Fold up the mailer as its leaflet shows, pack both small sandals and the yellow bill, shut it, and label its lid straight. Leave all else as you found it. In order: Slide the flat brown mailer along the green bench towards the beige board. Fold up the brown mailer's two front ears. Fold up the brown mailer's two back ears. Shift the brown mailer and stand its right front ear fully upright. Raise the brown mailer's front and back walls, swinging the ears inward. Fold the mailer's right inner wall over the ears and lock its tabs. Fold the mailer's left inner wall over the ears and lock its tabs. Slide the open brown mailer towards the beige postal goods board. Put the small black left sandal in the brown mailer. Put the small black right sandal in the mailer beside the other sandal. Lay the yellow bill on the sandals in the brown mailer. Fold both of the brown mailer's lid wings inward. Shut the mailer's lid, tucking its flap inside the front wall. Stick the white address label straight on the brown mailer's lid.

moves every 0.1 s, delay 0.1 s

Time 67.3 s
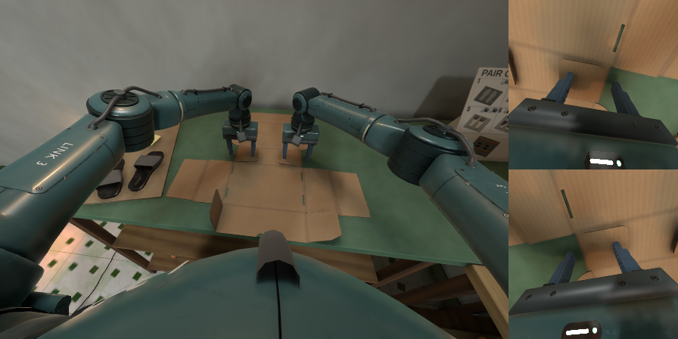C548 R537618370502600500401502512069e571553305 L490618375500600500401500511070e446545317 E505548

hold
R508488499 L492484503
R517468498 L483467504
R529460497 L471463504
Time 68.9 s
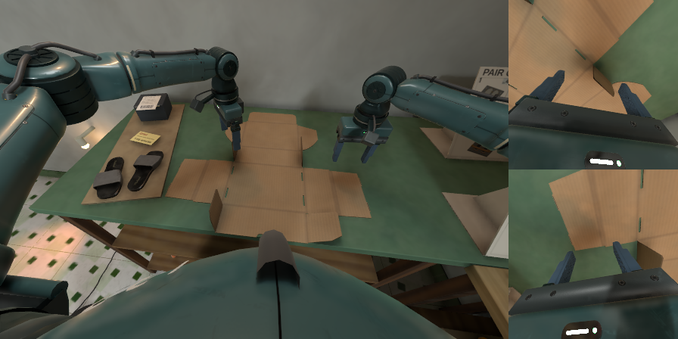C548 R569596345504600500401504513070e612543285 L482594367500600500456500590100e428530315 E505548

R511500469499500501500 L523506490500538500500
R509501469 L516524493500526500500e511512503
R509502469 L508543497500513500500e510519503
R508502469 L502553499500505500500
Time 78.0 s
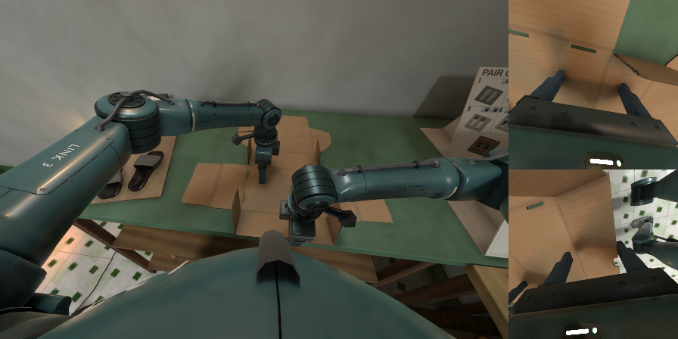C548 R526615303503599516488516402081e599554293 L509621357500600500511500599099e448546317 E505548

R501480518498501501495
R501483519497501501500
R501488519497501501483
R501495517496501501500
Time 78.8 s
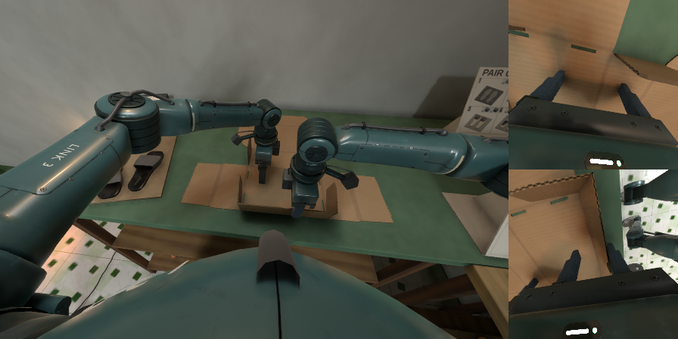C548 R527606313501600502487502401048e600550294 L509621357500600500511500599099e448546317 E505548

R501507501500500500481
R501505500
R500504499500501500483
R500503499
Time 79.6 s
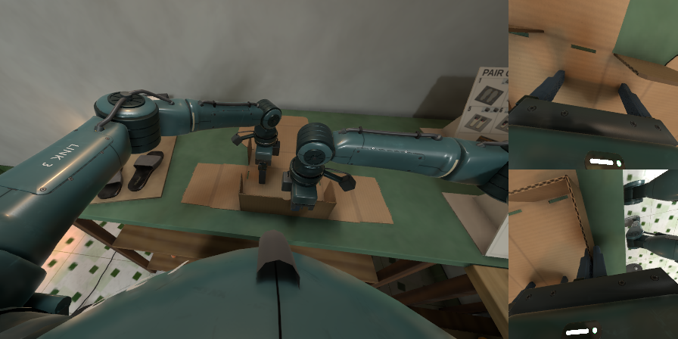C548 R527608313500600501488501401003e600551294 L509621357500600500511500599100e448546317 E505548

hold
hold
hold
R501504503 L498488501500500500494
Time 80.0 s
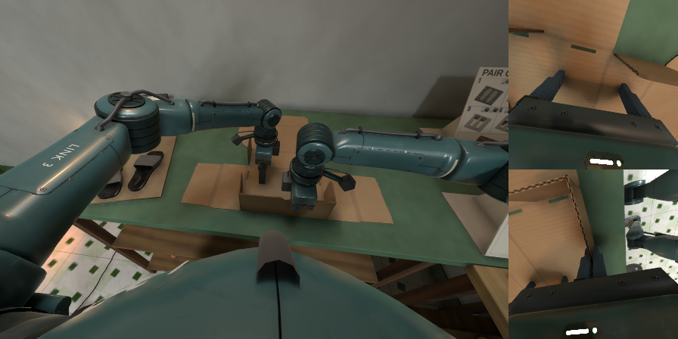C548 R527608313500600502488502401002e600551294 L510621357500600500511500599100e448546317 E505548

R501507503 L496469505
L495453510e493472502
Re499499501 L494453510
L489461517
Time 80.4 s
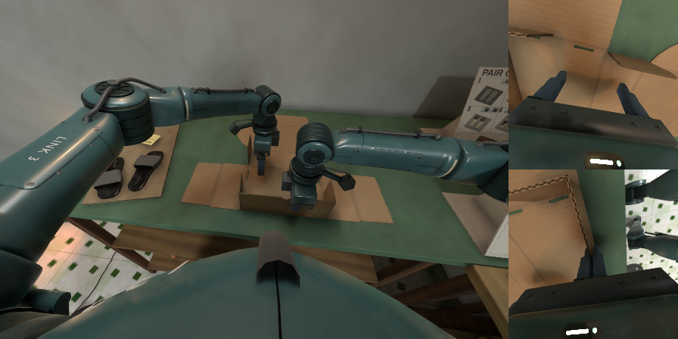C548 R527608314500600502488502401002e600551294 L508609358501600500512500599094e446540318 E505548

L483472524
L476487531
L475501533
L483523522
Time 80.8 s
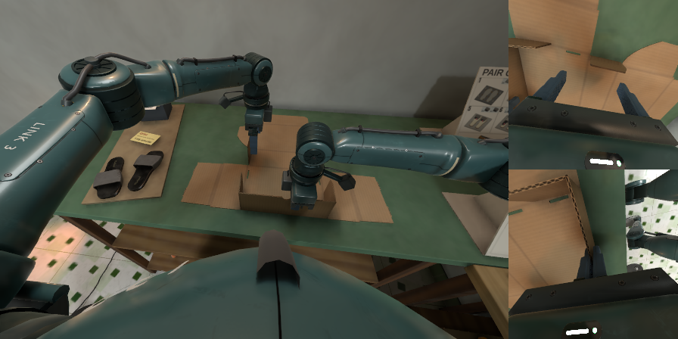C548 R527608314500600502488502401002e600550294 L501596368501600500512500599094e445534317 E505548

L494537508500500501500
L499529498
L499511493
L498502493e491495501
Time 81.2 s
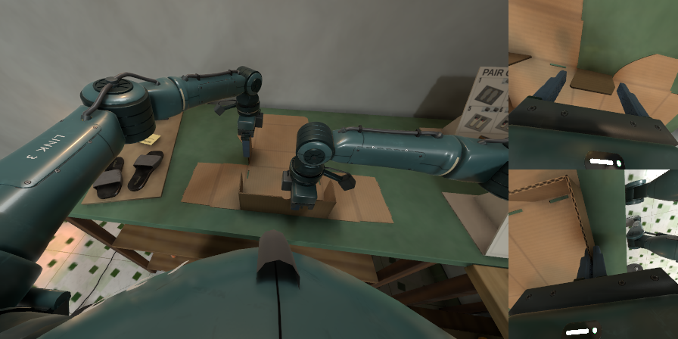C548 R527608313500600502488502401002e600550294 L497607372500600500512500599094e447541317 E505548

L499501494
L500498492
L500493490
L500490486
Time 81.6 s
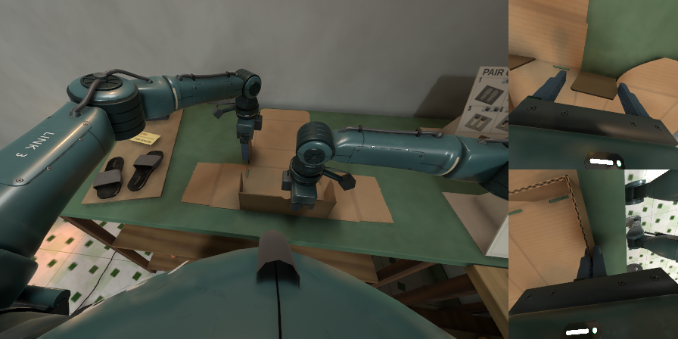C548 R527608313500600502488502401002e600550294 L496606370500600501511499599095e443539317 E505548

L499488482
L498488479
L498490476498500500490
L498494476
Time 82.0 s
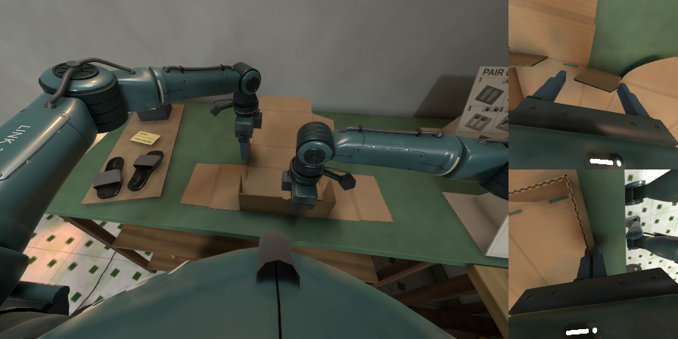C548 R527608313500600501489502401003e600550294 L496601365500600502511498599095e437534317 E505548

L498496478497500500481
L498499479
L498502480497500501489e491496498
L498505481e492496498
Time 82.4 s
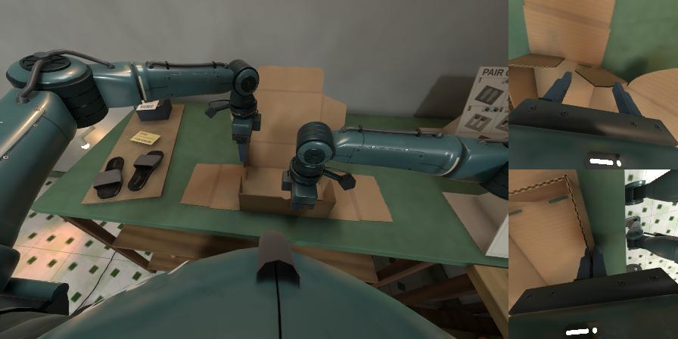C548 R527608313500600502489502401003e600550294 L495597356501600502511498599076e430532316 E505548

L498507481
L498510480
L498512480
L498513481
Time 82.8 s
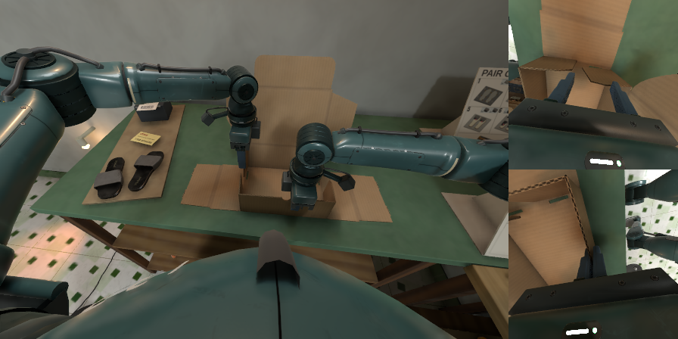C548 R527609313500600502489502401003e600550294 L494598349500600502511498599066e427531315 E505548

L498514485
L498513490496500500500
L498512493495500501500
L499511495495500501500
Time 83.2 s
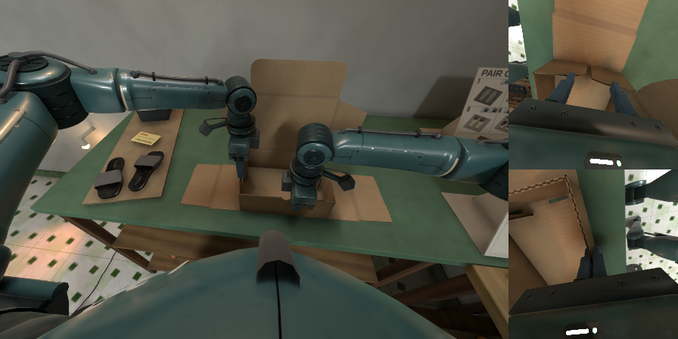C548 R527609314500600502489502401003e600550295 L493600343501600501511499599065e424532315 E505548

L499511496
hold
hold
R501504503500502499519
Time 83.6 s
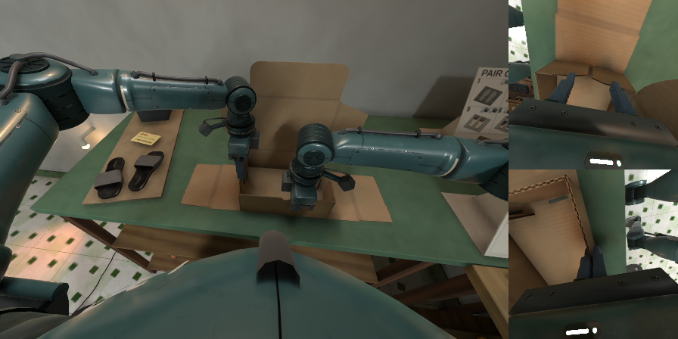C548 R527609313500600502489502401003e600550294 L493601342500600499511501599065e424532315 E505548

R501502503
hold
R500496500
R501479501
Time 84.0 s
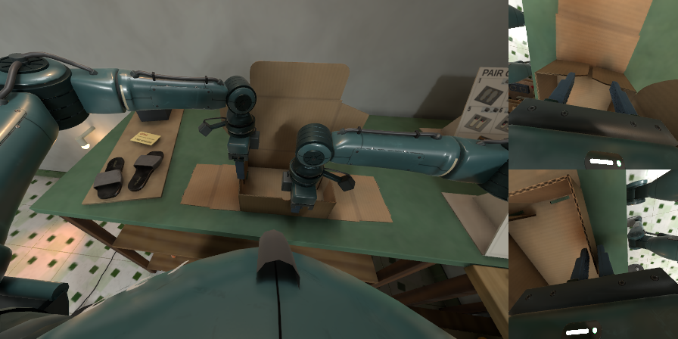C548 R527609314501600502488502401021e600550294 L493600341500600498511502599065e424532315 E505548

R504462502500502501478
R517464501499508501500
R532476500499515500500
R544488501499521500500
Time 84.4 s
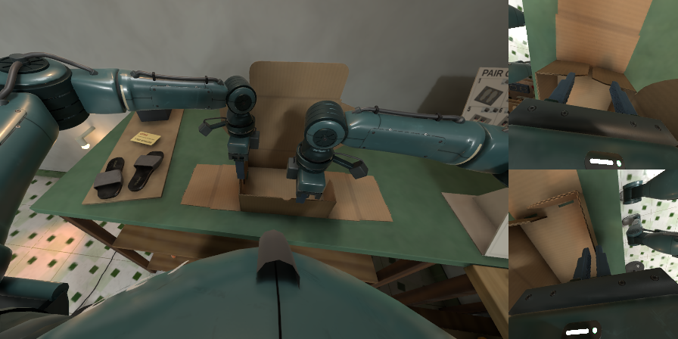C548 R530597314500600502483502402006e603545293 L493601341500600498511502599065e424532315 E505548

R548496500499524500500
R550499500499525500500
R550499500499524500500
R550499500500524500500
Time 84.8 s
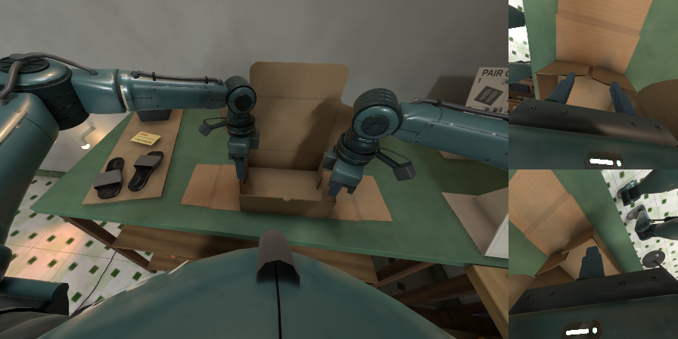C548 R550594314501600501451501413000e617543280 L493601341500600498511502599065e424532315 E505548

R549501501500525500500e523495464
R546508505500528499500e517497470
R542514511500530499500e512500477
R540518514500530499500
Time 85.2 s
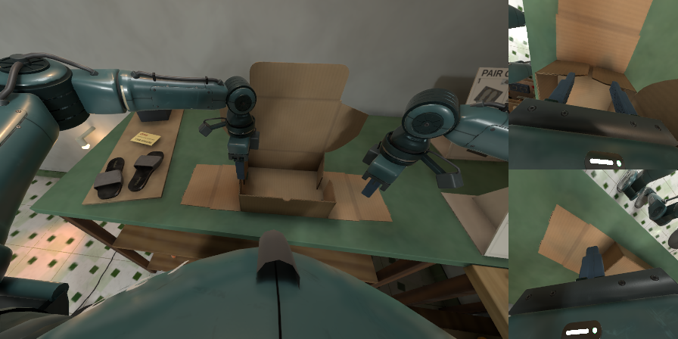C548 R571595314501600501422501438000e627542265 L493601341500600498511502599065e424532315 E505548

R540518514500530499500
R540518514500530499500
R539519513500530499500
R537521513500527499500
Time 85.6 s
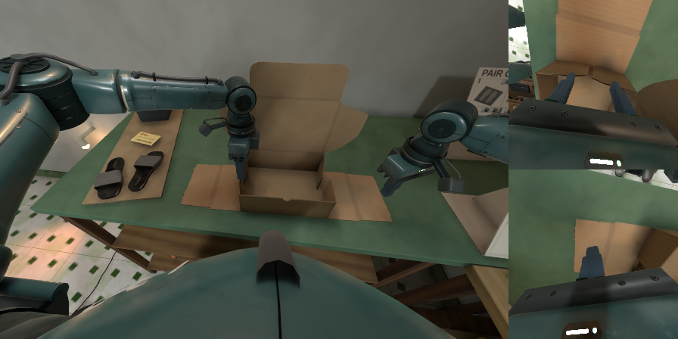C548 R586601319501600500404501473000e630544259 L493601341500600498511502599065e424532315 E505548

R534525512501523499500
R527532511501514499500
R520536509500506499500
R510531505
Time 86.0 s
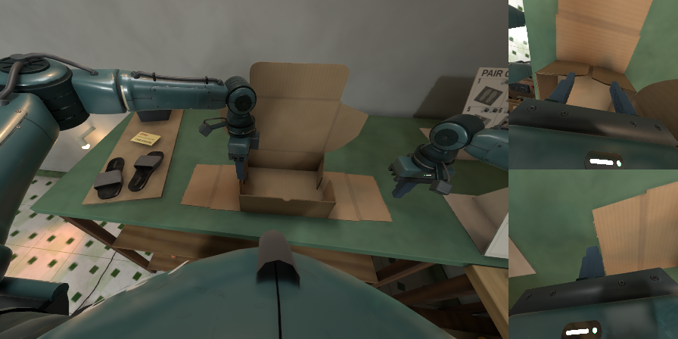C548 R602613325502600500401502512000e630546257 L493601341500600498511502599065e424532315 E505548

R503521502
R500511501
R500505501
hold
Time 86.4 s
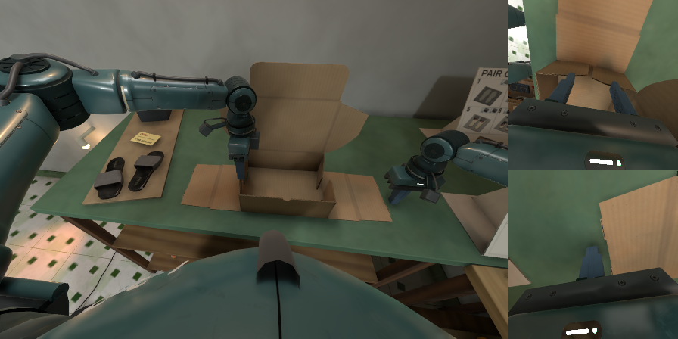C548 R605621327502600500401502513000e630549259 L493601342500600498511502599065e424532315 E505548

hold
R490503502
R482501503e497499508
R482501503
hold
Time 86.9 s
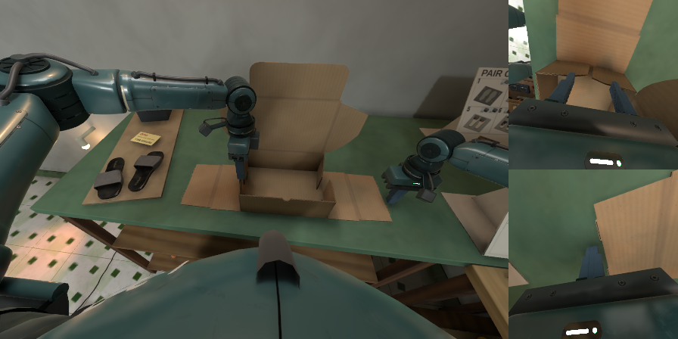C548 R602621327503600500401503513000e629549260 L493601341500600498511502599065e424532315 E505548

R497498501
R496494501
R496488501
R495484501
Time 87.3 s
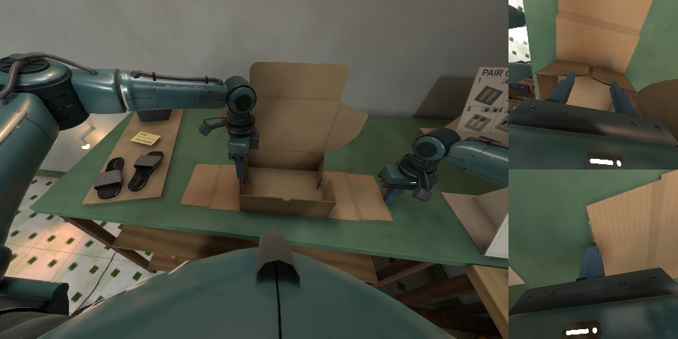C548 R600620327503600500401503513000e629549260 L493601341500600498511502599065e424532315 E505548

R493482502
R490480502
R487480503
R485481503
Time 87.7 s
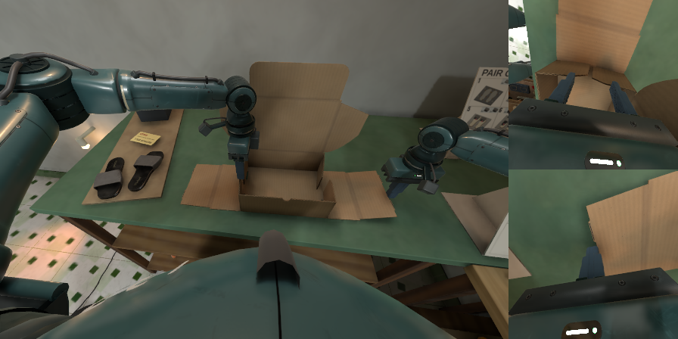C548 R599613327504600500401504513000e629547260 L493601341500600498511502599065e424532315 E505548

R483482503
R482484503
R487490503
hold
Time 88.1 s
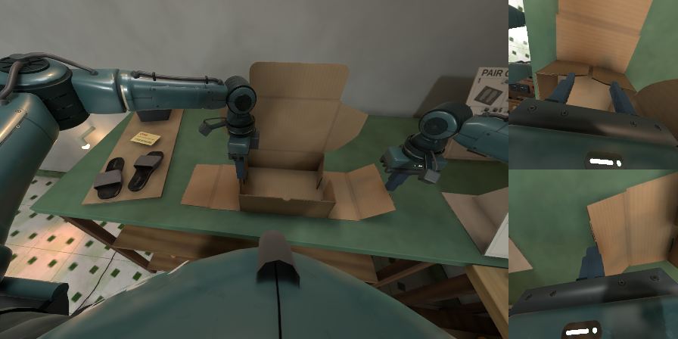C548 R594605328504600500401504513000e628545262 L493601341500600498511502599065e424532315 E505548

hold
hold
R511508500
R524519498
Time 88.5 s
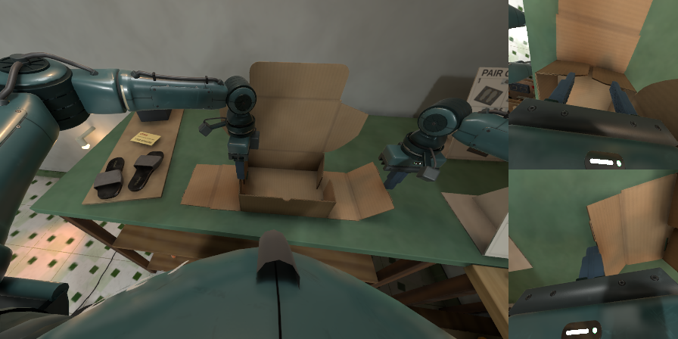C548 R593604328503600500401503513000e628545263 L493601341500600498511502599065e424532315 E505548

R524534498
R514542499e500508498
R503530500
R495510501
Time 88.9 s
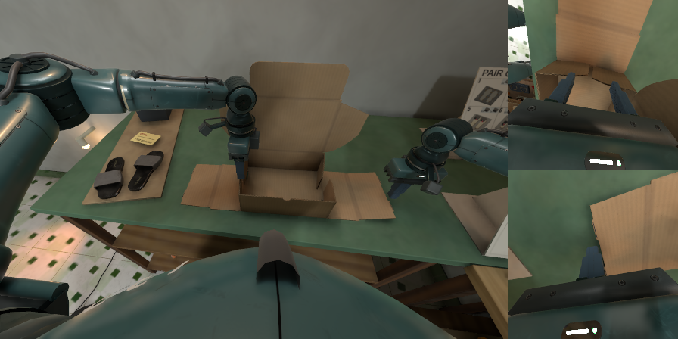C548 R601617327502600500401502513000e629547260 L493600341500600498511502599065e424532315 E505548

R491493502
R491483502
R489477503
R485475503
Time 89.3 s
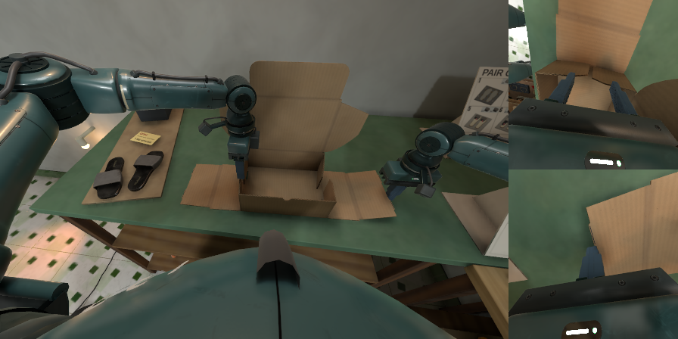C548 R599616327503600500401503513000e629547260 L493600341500600498511502599065e424532315 E505548

R481476504
R479479504500500501512
R481485504
R483489504500500501523
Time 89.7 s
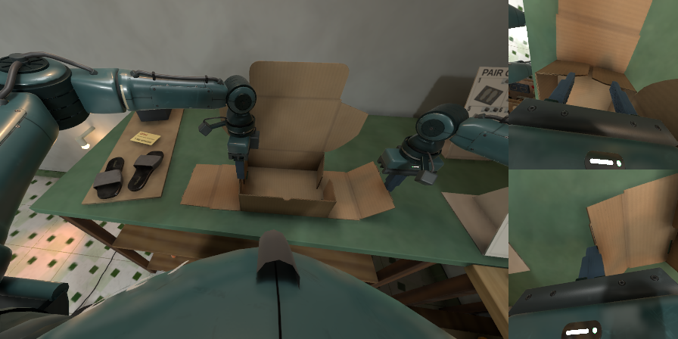C548 R592606328503600500401503513003e628545263 L493600341500600498511502599065e424532315 E505548

R484490503
R485487503500500500520
R481480504
R476475505501500500520
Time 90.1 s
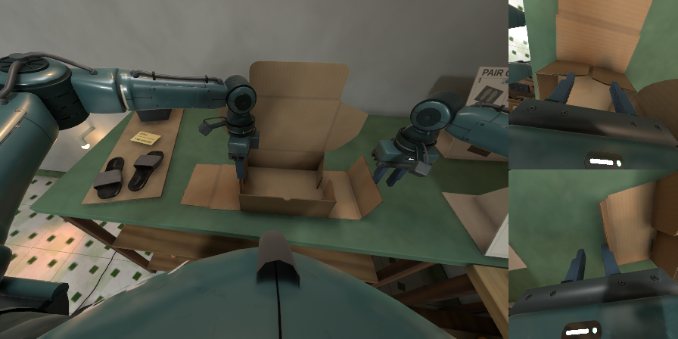C548 R586600328502600500401502512034e627544266 L493600341500600498511502599065e424532315 E505548

R469474507503499501500e492490515
R463476509506498502519
R457482510507498501500
R454490510507499500519
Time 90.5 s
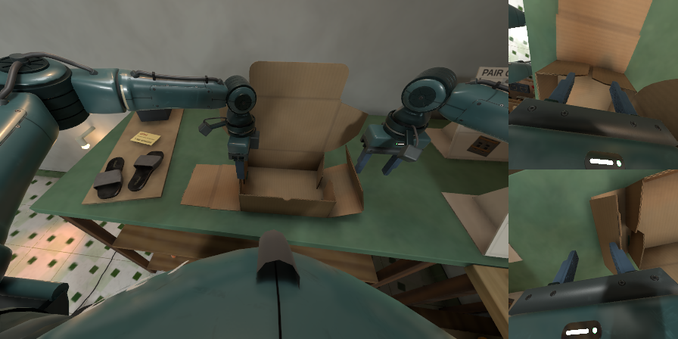C548 R574590330501600504401501511063e623541272 L493600341500600498511502599065e424532315 E505548

R454500511507500499500
R455509510507500499517
R460520509507500499500e480508521
R468527508507500500500e484510515
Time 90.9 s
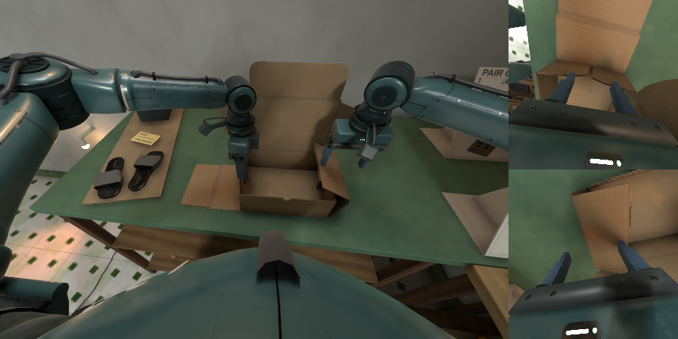C548 R555589334503599515400501510091e615542283 L493600341500600498511502599065e424532315 E505548

R481529505e489511509
R493526503501500500492
R498523501
R501521501500500500481
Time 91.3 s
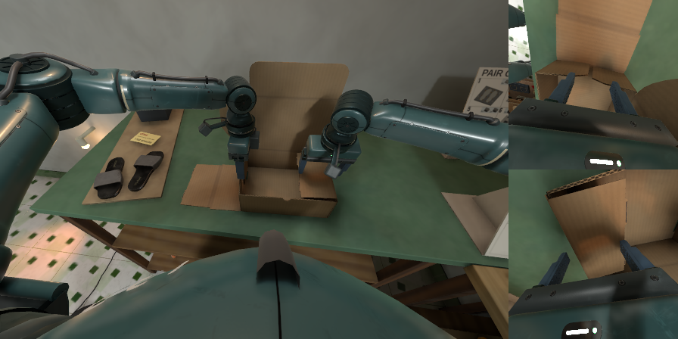C548 R545600336502598521400500510091e610546287 L493600341500600498511502599065e424532315 E505548

R502521501
R504521500500500500480
R506519500
R506517500500500500478
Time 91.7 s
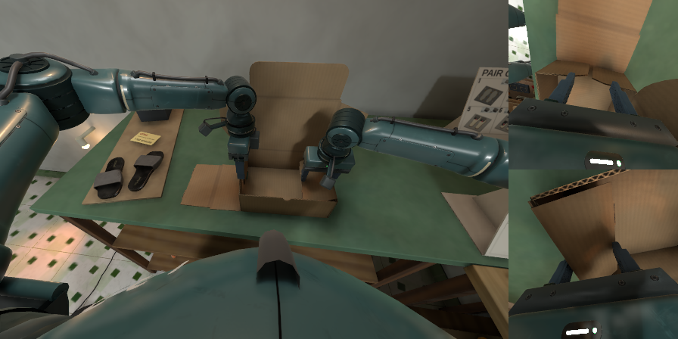C548 R546608336502598521401500510064e610550287 L493600341500600498511502599065e424532315 E505548

R506516500
R505514499499500500490
R506511499499500499490
R508509500500500499461
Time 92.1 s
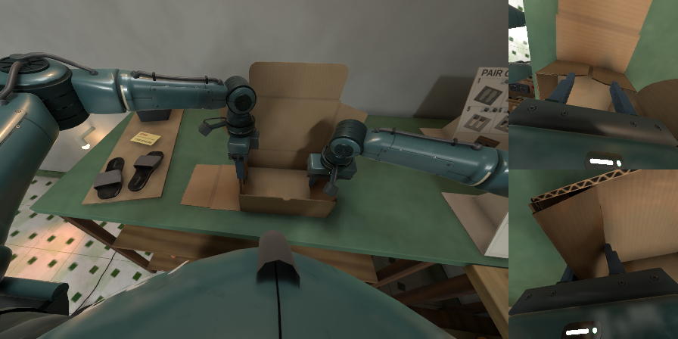C548 R549613336502598521401500510039e611552285 L493601341500600498511502599065e424532315 E505548

R508506500
R507503500
R504500500
hold
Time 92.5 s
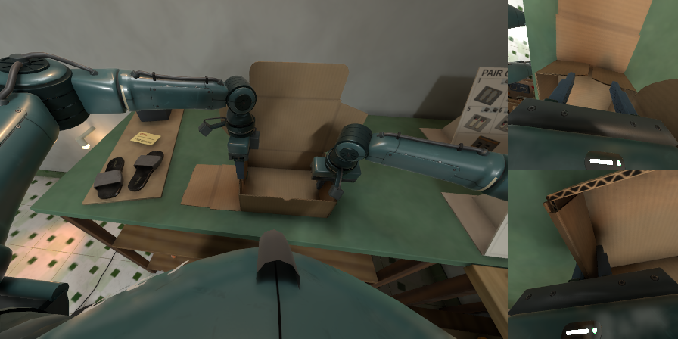C548 R552615335502598521400500510011e613553282 L493600341500600498511502599065e424532315 E505548

R501499500
hold
hold
R500500501
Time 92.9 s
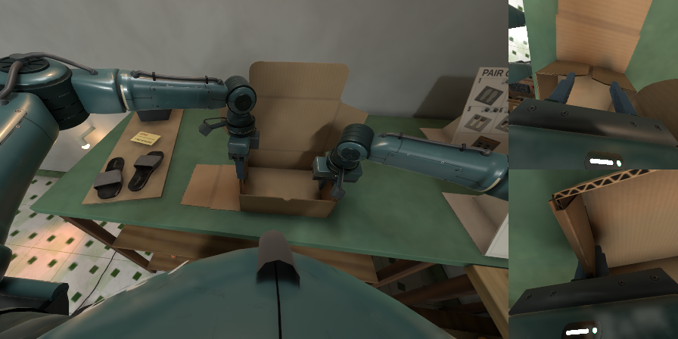C548 R553615335502598521400500510008e614553282 L493600341500600498511502599065e424532315 E505548

hold
R500501501500501499508
R501507501
R503514500
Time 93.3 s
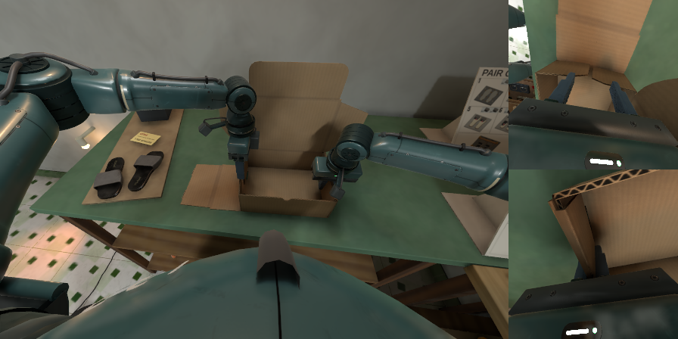C548 R553615335502598521400500510009e614553282 L493600341500600498511502599065e424532315 E505548

R504520500
R505526500
R505525499498501499500
R505524499e499505500
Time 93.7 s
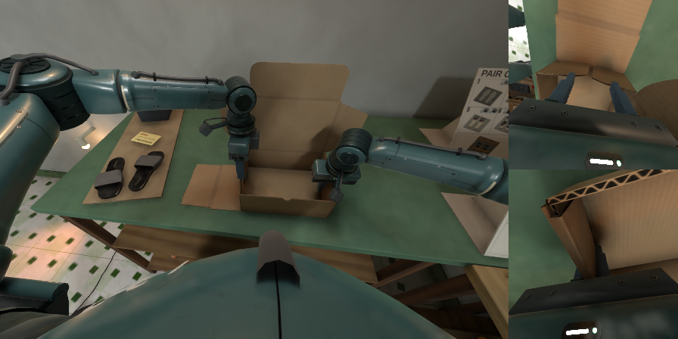C548 R553617336502597523400499510009e614554282 L493601342501600498511502599065e425532315 E505548

hold
hold
R505522500
hold
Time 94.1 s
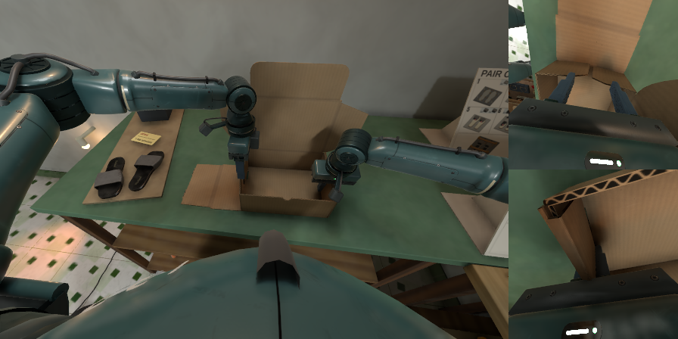C548 R553618336501598522400499510009e614553283 L494600342501600498511502599065e425532315 E505548

hold
R506521500499500497510
R507520500499500495504
R507519500499501492500
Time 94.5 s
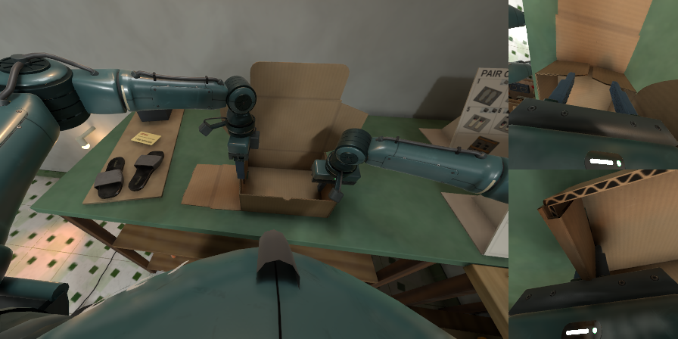C548 R553618336502598522400500510013e614553283 L493600342501600498511502599065e425532315 E505548

R506518501499501492500
R506518501499501491500
R506518501500501489505
hold
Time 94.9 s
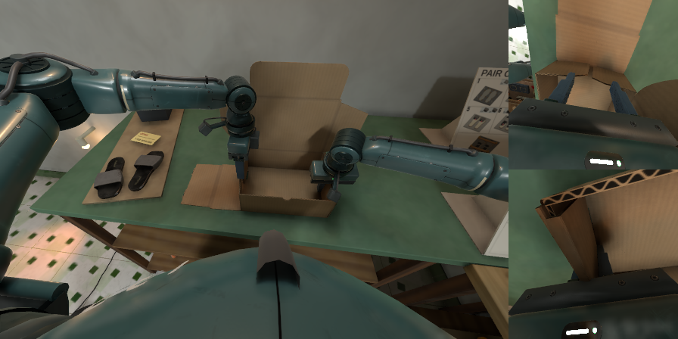C548 R554618335507598520401506509015e612553285 L493600342500600498511502599065e424532315 E505548

hold
hold
R503516501
R502510501501502496500
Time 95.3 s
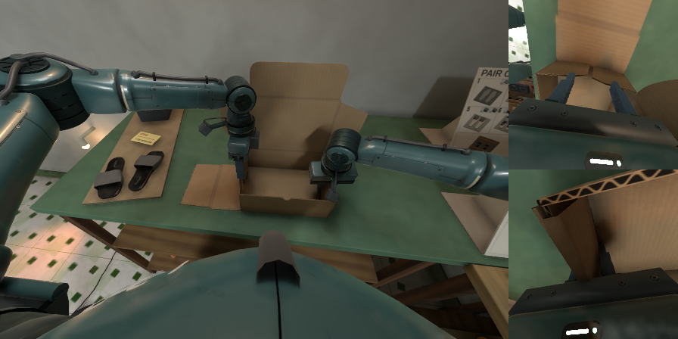C548 R554618335512597519401511508021e611553286 L493600342500600498511502599065e424532315 E505548

R500504501501502498500
R498500501502502504500
R496496502503502509500
R498497502502501507500
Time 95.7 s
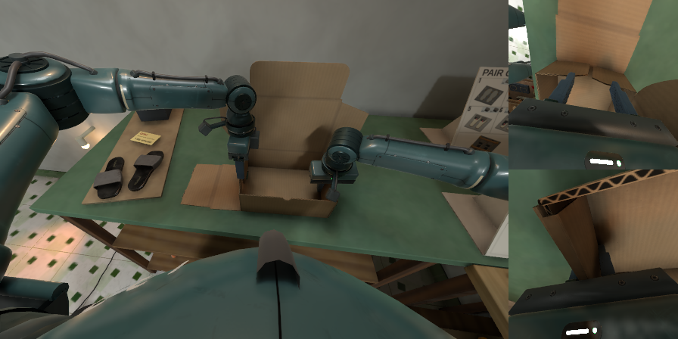C548 R554618335509598519401507509020e612553284 L493600341500600498511502599065e424532315 E505548

hold
hold
R500501501500500500488 L494496498498497500460
L488485498499493500460e490487496
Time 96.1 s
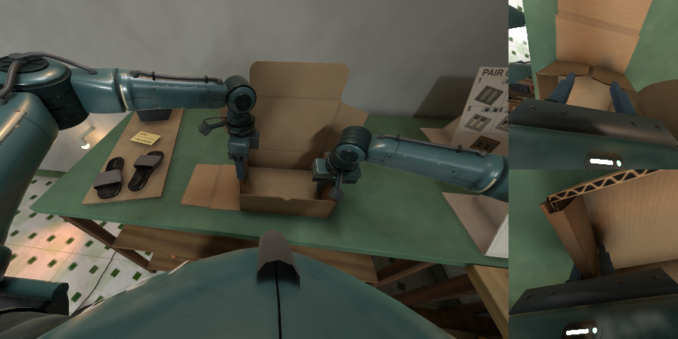C548 R553617335503598521401501510020e614553282 L493600341500600498511502599065e424532315 E505548

R500500500 L481484499500485500460e482487493
L475491497501478500500
R500505500 L471498496502475500500
R500509500 L470501497502474501500
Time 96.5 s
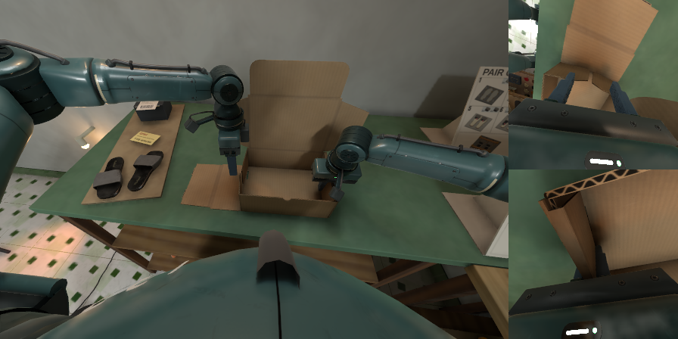C548 R553616335502598521400500510009e614553282 L485595340501600498490502600066e416528312 E505548

R501509500500500499497 L469507500501470501460
L466513504500465501460e477502488
L464516505500463500460
L465515505501463500466
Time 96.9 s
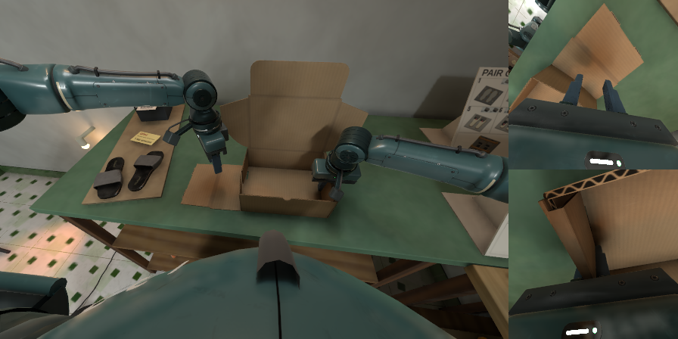C548 R553617335502598521400500510009e614553282 L472598340500600500448500585034e406528307 E505548

L465516505500462501500
L465516505500462501500
L464518507500464501500e483504487
L465523507500467500500
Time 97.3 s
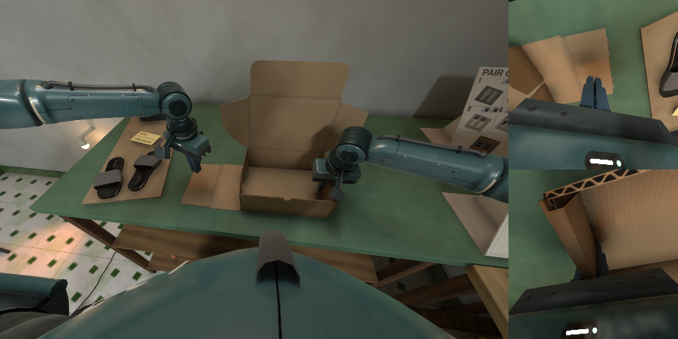C548 R553617335502598521400500510009e614553282 L456604342499600501410499544000e396531301 E505548

L472532510500477500500
L480540510500489501500
L490534507
L497522503
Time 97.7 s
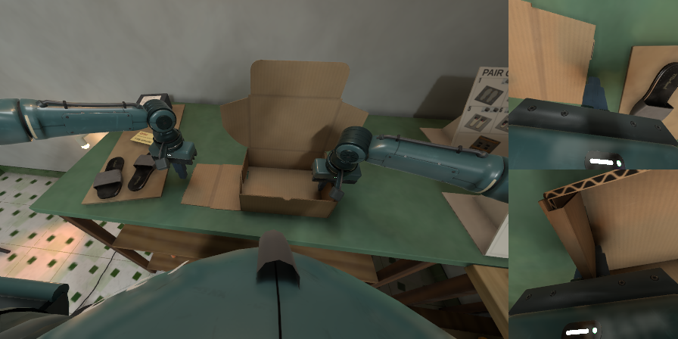C548 R553617335502598521400500510009e614553282 L444617346498600500401499511000e393536298 E505548

L500510501
hold
hold
L507504500
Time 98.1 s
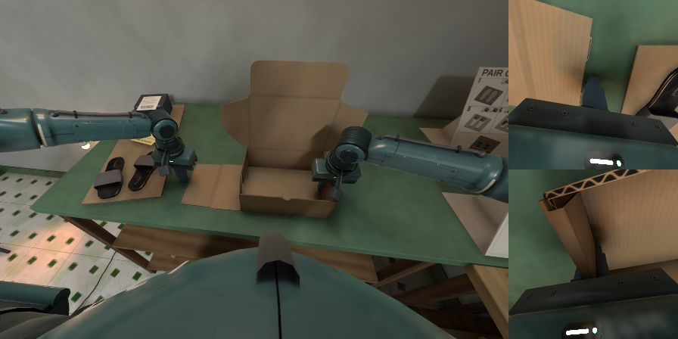C548 R553617335502598521400500510009e614553282 L443621347498600500401498511000e393539299 E505548

L513503500
L514502499
hold
L505499500
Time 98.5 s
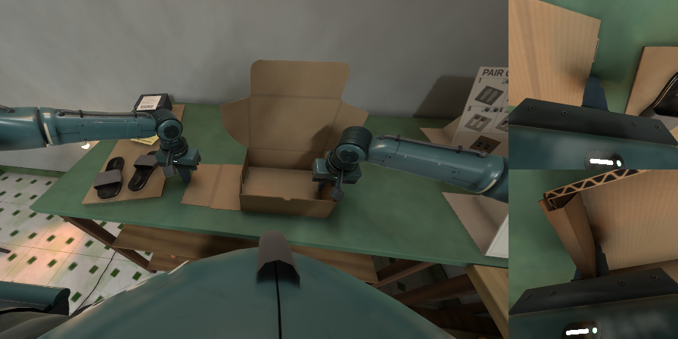C548 R553617335502598521400500510009e614553282 L446621346497600500401497511000e395539300 E505548

L505495500
L505489500
L506484500e498490498
L509481500e499489499
